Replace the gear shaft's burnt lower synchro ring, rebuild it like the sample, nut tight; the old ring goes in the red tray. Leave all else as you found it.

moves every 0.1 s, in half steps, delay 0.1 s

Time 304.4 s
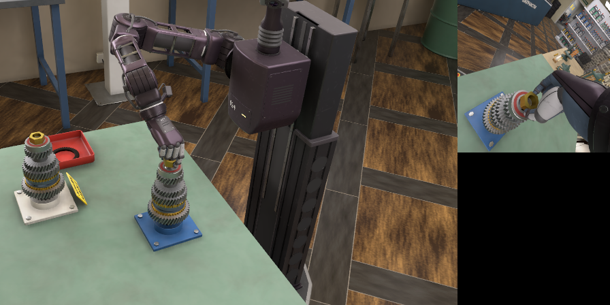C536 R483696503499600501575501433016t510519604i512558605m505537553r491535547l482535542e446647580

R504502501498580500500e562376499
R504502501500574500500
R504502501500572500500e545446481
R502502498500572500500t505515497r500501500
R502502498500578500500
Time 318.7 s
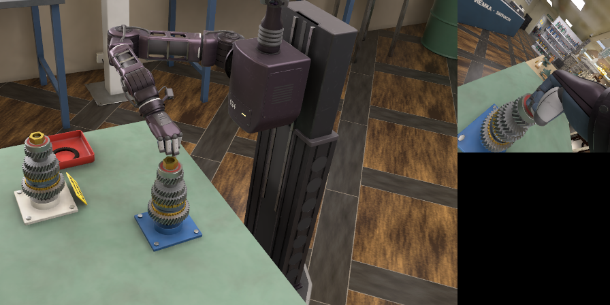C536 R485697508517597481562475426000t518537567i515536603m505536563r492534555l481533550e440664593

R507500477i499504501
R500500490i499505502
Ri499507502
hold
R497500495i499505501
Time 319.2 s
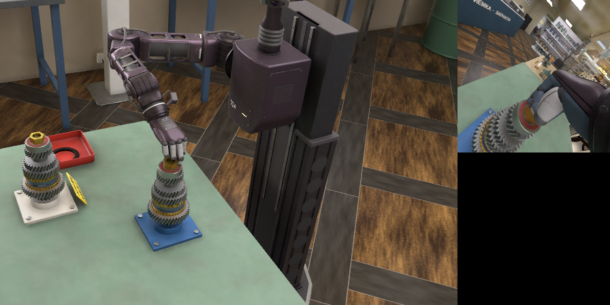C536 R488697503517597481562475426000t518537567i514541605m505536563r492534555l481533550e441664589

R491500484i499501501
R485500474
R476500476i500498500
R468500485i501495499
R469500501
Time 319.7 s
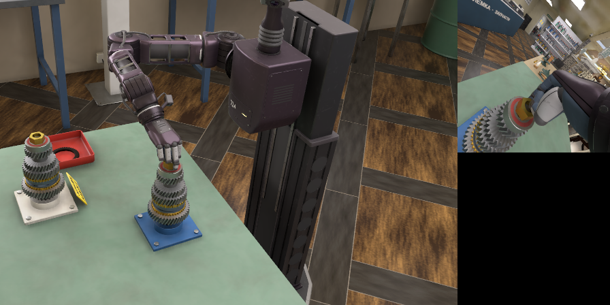C536 R485698499517597481562475426000t518537567i514544606m505536563r492534555l481533550e441665586

R472500514i500498499
R480500526
R490500535i501494498
R504500536
R521498533i501494498
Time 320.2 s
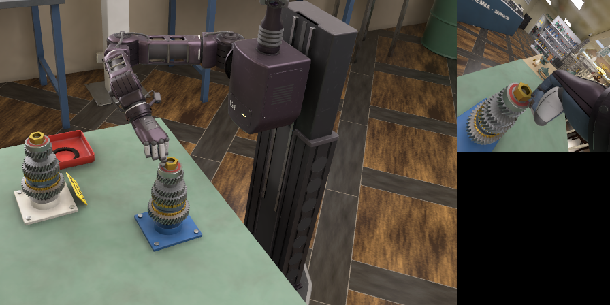C536 R477698503517597480562474426000t518537567i514545606m505536563r492534555l481533550e440667592

R534498524i500499500
R538500512i500501500
R538502496e503476488
R534500485i500501501
R526500475
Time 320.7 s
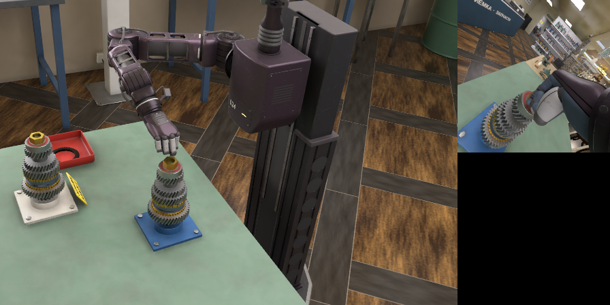C536 R484698508516597481562475426000t518537567i515535602m505536563r492534555l481533550e440665595

R516500465
R498500461i499506502
R488500463i499506502
R491502474i499504501
R501498484502500502500i499504501
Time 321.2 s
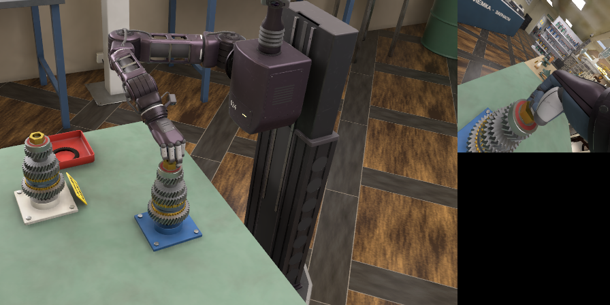C536 R487698500517597481562475426000t518537567i515541605m505536563r492534555l481533550e441664587

R508480490507500508500i500499500
R507464495514500513500i500499500
R498460510519500516500
R489468520521500517500i500498499
R487482524519500514500
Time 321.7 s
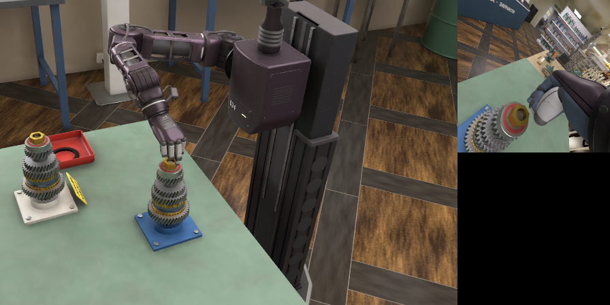C536 R486692499508599490564487424000t518537567i514542605m505536563r492534555l481533550e443656582

R487494520516500512500
R494500511
hold
hold
R502500498i501498500
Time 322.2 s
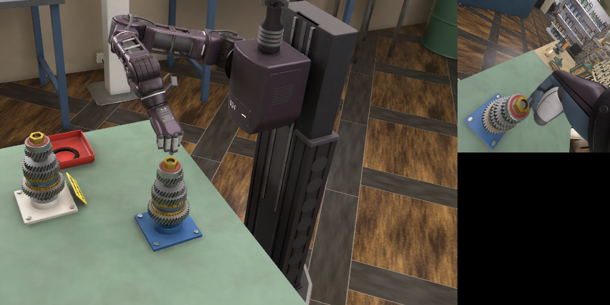C536 R483690504500600500565500424000t518537567i514540604m505536563r492534555l481533550e444651582

Rt500500503i500501501
Rt499497517i498515504
Rt497482533i497533503
Rt495462532i498542499l501500500
Rt496460518i500531497
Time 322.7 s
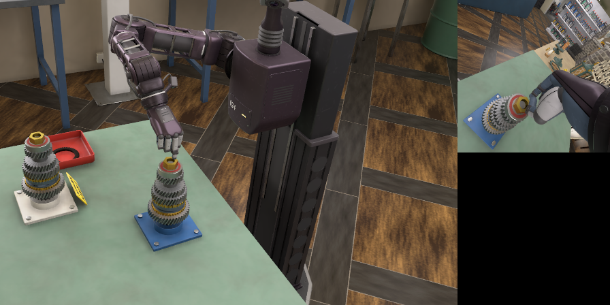C536 R483690504500600500565500424009t516528594i512562608m505536563r492534555l481533550e444651582

Rt498471504
Rt499485498i500509497
Ri500507498
Rt500497499
hold
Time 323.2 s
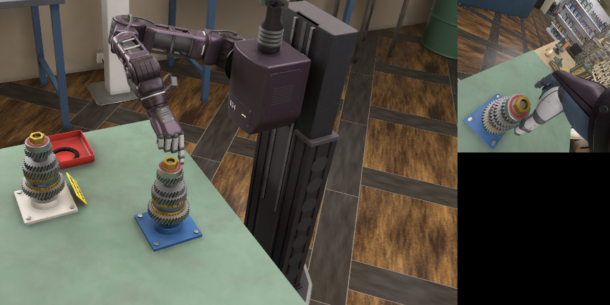C536 R483690504500600500565500424059t512490603i513586605m505536563r492534555l482533550e444651582

hold
hold
R502506500500468502500t500503501i500498501e501514484
R502510500500436502500t500516501i500488501
R500512498500424500500e513530452
R502514498502430498500t500512500i500488500e518506453
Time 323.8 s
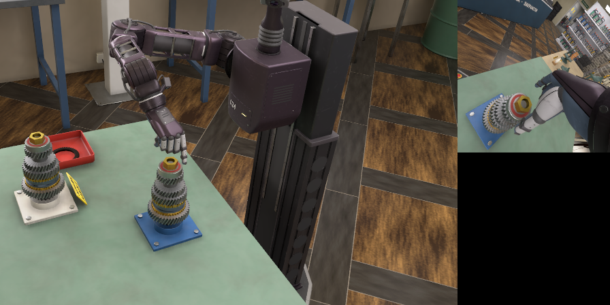C536 R483691504499600500581501441053t513495605i513584605m505536563r492534555l482533550e445654578

R504516499500456500500t500503500i500498500e515490470
R502518500t500510500i500489500m500500499l500500499e505496489
R502520502t500505500i500495500m500501500e500502498
R502520500500500500500t500509500i500491500m499500500
R502512498t500510500i500488500m500500501
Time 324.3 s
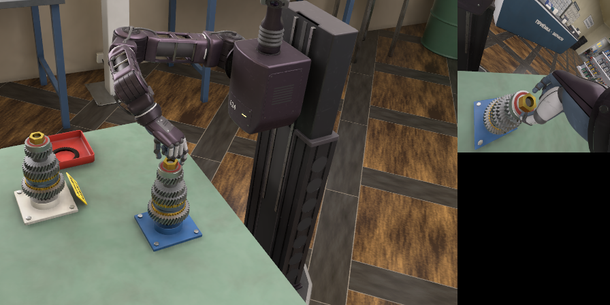C536 R483696504500600500596500471029t513511605i513568605m505537562r492534555l482533550e447655572

R502504498i500488500
Rt500503500i500494500
Rt500501499i500496499
Rt501514496i502484495m500500498r500500499l500500499
Rt502526491i504473490m500500497r500500497l501500498
Rt503531488i505468486
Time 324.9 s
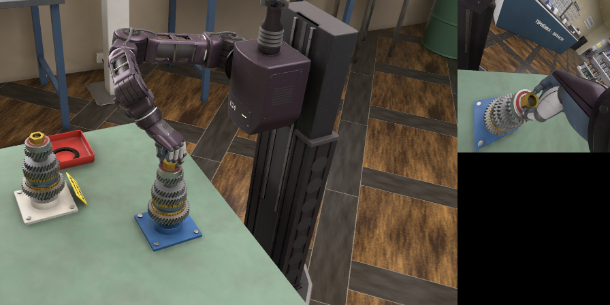C536 R483698504500600500596500471016t513520604i512559605m505537562r492534554l482533549e447656572

Rm500500497r500500498l501501498
Ri505468486r500500498l501500498
Rm500500497r500500498l500500498
Ri504468486r500500498l500500498
hold
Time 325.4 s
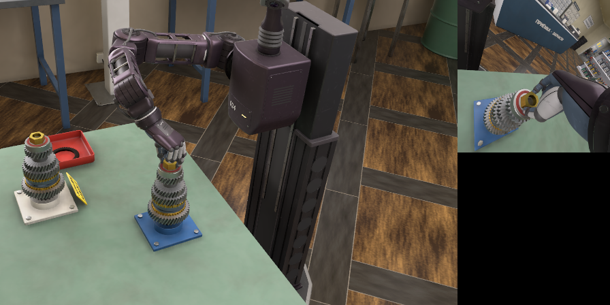C536 R483698503500600500596500471014t512521604i514559605m505537557r492534551l483533546e447656572

R502500502500506502500t504529488m500500497r499500498l500501498
R500500500500536502500t504528489i504469487
R500500500500570500500t505527490i505470488r500501498
R500500502500588500500i504471488m500501498l500501499e493442552
R500500500500590500500t504526490r500501499
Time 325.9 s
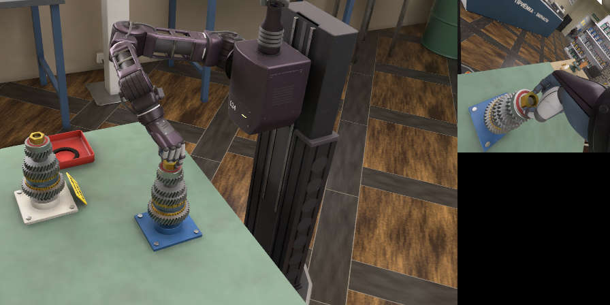C536 R483698504500600500580501440014t513521604i512559605m505537554r492534548l482534544e445653577

R500500500500590500500t503525491i505472489r500501499
R500500500498588500500t502525491i505473490e552376507
R500500500500580500500t502524491r500501499
R502500500500572500500t504526491i504472489e561414483
R498500502502572502500e526474483
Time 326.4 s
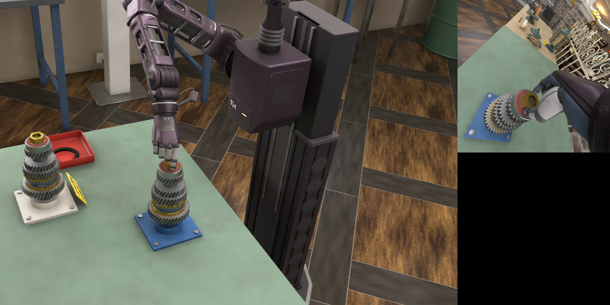C536 R484698504500600501515501401015t509521604i513559605m505538553r492536547l482535543e455626582

R496500501500582502500t510526491i505473490e509500477
R494500501498580502500t512525492
R500500502500492500500i505474491e499500504
Rt514525492
Ri500475490
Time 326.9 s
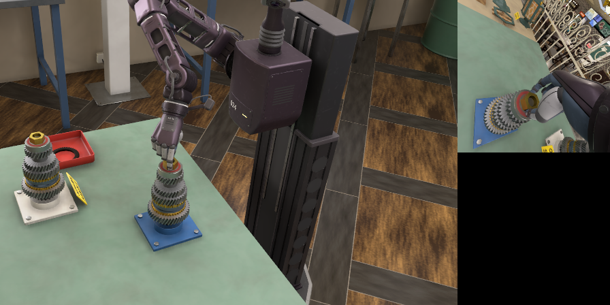C536 R483698504500600501483501401015t510521604i521558606m505538553r492536547l482535543e459623579

Ri493473488
Ri492472487
Rt508528489i494470486
R508500500500508500500t511530487i499468485
R506500501500518502500t515529488i503471488
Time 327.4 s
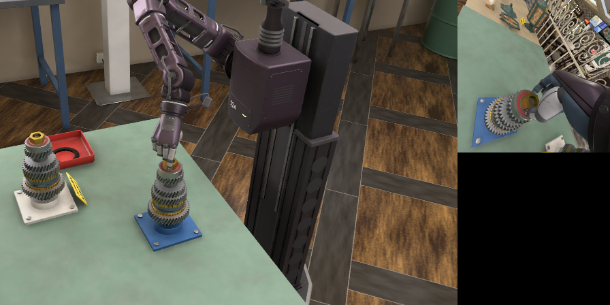C536 R484698503500600501485501401015t508521604i514558605m505538553r492536547l482535543e458623579

R506500501500524502500t517527490i503474490
R506500501500524500500t518525491i502475491
R506500501500518500500t518524491
Rt518525491i500474490
hold
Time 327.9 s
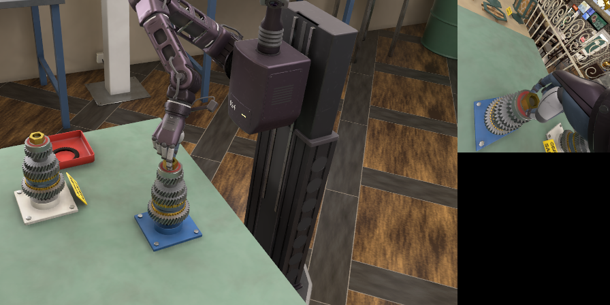C536 R484698504500600500469500405015t507521604i517558606m505538553r492536547l482535543e460622577

hold
Rt511516496i500482495
Rt502503500i500497500
Rt500498500i500502500
Rt501496500i501503500
Rt502491500i500507500m500500501r500499501l500500501
Rt504479500i499521499m500499505r500498503l501498502
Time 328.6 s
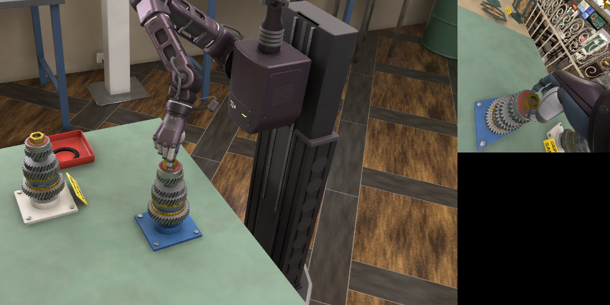C536 R485698504500600500468500405019t506519604i516562606m505538553r492536547l482535543e460622577

Rt505476500i498527497m500498506r500499505l500498504
Rt504483500i497519497m500499506l500499503
Rt503490499m500500505r500500502
Rt501495499r500500502l500500501
Rt501497499l500500501
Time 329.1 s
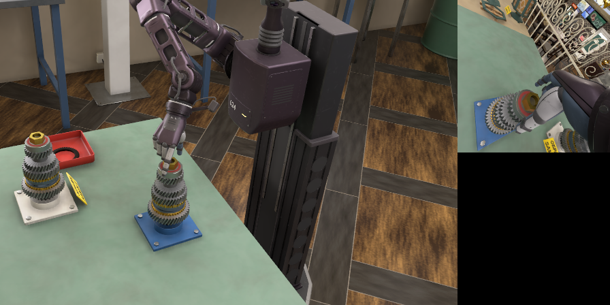C536 R485698504500600500467500405056t511493604i514588604m505536560r492534552l482533547e460622577

Rl500500501
Rr500500502l500500501
Rr500500502l501500502
hold
hold
Rl500500501
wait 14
R502480500
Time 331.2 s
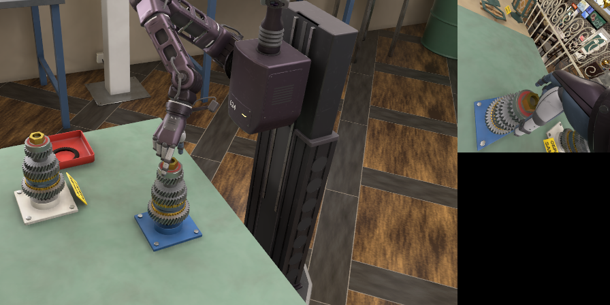C536 R485698504500600500467500405061t513489603i513589603m505536562r492534555l482533550e460622577

R500458502
R487438514
R471430529e503468562
R454438543
R443452553
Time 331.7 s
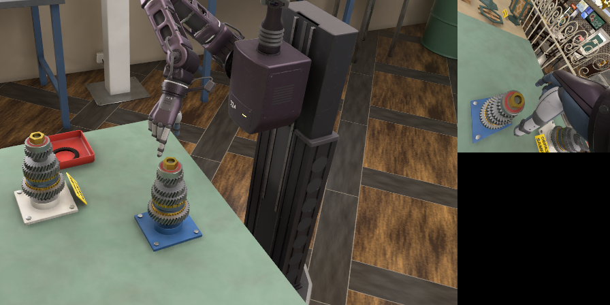C536 R480684508500600500468500405061t513489603i513589603m505536562r492534555l482533550e461616585

R451468547
R469478530
R487490514
hold
R502500498
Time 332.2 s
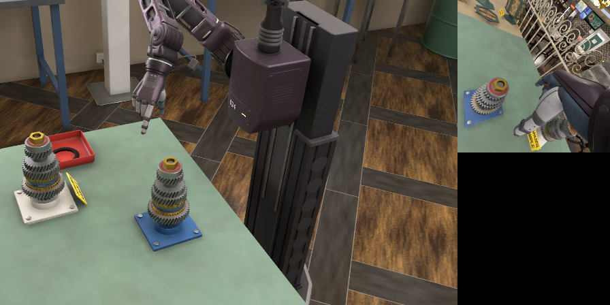C536 R470678517500600500468500405061t513489603i513589603m505536562r492534555l482533550e457617601

hold
hold
hold
hold
hold
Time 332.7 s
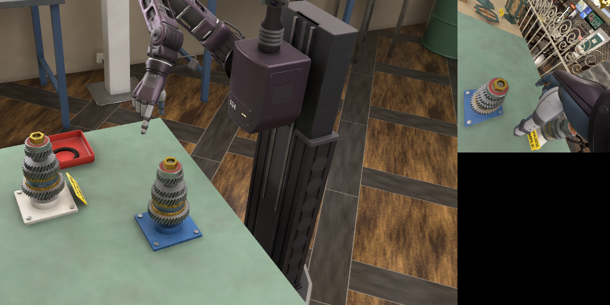C536 R470678517500600500467500405061t513489603i513589603m505536562r492534555l482533550e457617601

hold
hold
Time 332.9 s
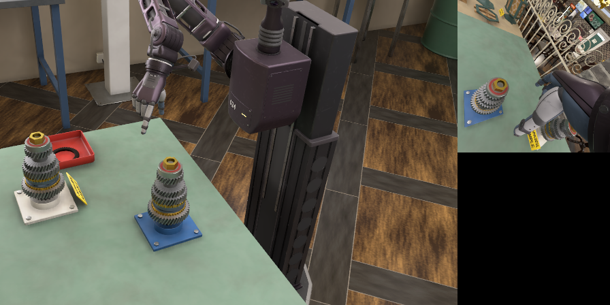C536 R470678517500600500467500405061t513489603i513589603m505536562r492534555l482533550e457617601

hold
hold
hold
hold
hold
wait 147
done
